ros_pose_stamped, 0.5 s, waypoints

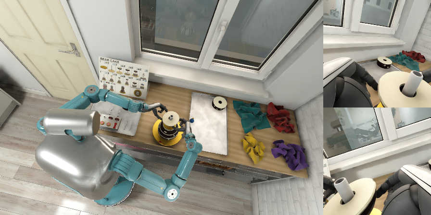R 477 -387 232, 13 85 -51, 99 -16 0, 32, tips 15 14 125, 15 79 126, 6 44 74. L 493 -286 236, -13 -81 -57, -99 16 0, 32, tips 15 -14 125, 15 -79 125, 6 -44 74. Base. Camera -13 -426 1263, 47 15 -87, 42 -90 7
right_pose: {position: {x: 0.4770, y: -0.3872, z: 0.2316}, orientation: {x: -0.662, y: -0.564, z: -0.375, w: 0.321}}
right_gripper: {position: 0.0323}
right_thumb: {thumb_x: 0.0154, thumb_y: 0.0141, thumb_z: 0.1246}
right_index: {index_x: 0.0150, index_y: 0.0793, index_z: 0.1259}
right_middle: {middle_x: 0.0061, middle_y: 0.0436, middle_z: 0.0745}
left_pose: {position: {x: 0.4931, y: -0.2860, z: 0.2358}, orientation: {x: 0.573, y: -0.675, z: 0.301, w: 0.354}}
left_gripper: {position: 0.0322}
left_thumb: {thumb_x: 0.0152, thumb_y: -0.0144, thumb_z: 0.1248}
left_index: {index_x: 0.0149, index_y: -0.0793, index_z: 0.1253}
left_middle: {middle_x: 0.0063, middle_y: -0.0438, middle_z: 0.0743}
base: {forward: 0.0000, left: 0.0000, turn_left: 0.000}

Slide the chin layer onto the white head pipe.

right_pose: {position: {x: 0.4769, y: -0.3872, z: 0.2185}, orientation: {x: -0.662, y: -0.564, z: -0.374, w: 0.321}}
right_gripper: {position: 0.0317}
right_thumb: {thumb_x: 0.0162, thumb_y: 0.0145, thumb_z: 0.1246}
right_index: {index_x: 0.0149, index_y: 0.0791, index_z: 0.1246}
right_middle: {middle_x: 0.0061, middle_y: 0.0436, middle_z: 0.0746}
left_pose: {position: {x: 0.4932, y: -0.2860, z: 0.2221}, orientation: {x: 0.574, y: -0.675, z: 0.301, w: 0.353}}
left_gripper: {position: 0.0312}
left_thumb: {thumb_x: 0.0161, thumb_y: -0.0151, thumb_z: 0.1240}
left_index: {index_x: 0.0157, index_y: -0.0784, index_z: 0.1253}
left_middle: {middle_x: 0.0063, middle_y: -0.0437, middle_z: 0.0737}
base: {forward: 0.0001, left: 0.0000, turn_left: 0.000}
